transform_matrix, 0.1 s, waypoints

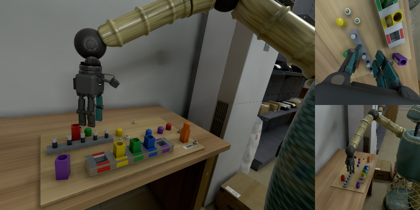R 660 272 126, 0 0 -100, -68 73 0, 39. Camera 162 448 355, 69 -65 -30, -65 -75 13
matrix: -0.731 -0.682 -0.005 0.660 -0.682 0.731 -0.002 0.272 0.004 0.002 -1.000 0.126; gripper: 0.039

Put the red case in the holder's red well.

matrix: -0.581 -0.814 0.007 0.680 -0.814 0.581 -0.004 0.280 0.000 -0.008 -1.000 0.124
